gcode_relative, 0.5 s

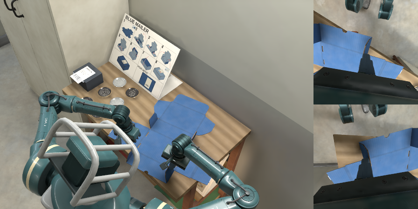R 391 -109 73, 1 17 -99, 1 99 17, 0. L 393 100 78, 0 -16 -99, 0 99 -16, 0. Base. Camera -268 -408 1340, 56 32 -76, 49 -87 0

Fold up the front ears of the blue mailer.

T1 G91 G1 X0.4 Y31.2 Z-24.9 A4.7 B-0.1 C0.0 S0.0
T2 G91 G1 X-0.5 Y-32.2 Z-24.1 A-5.1 B-0.1 C-0.1 S0.3
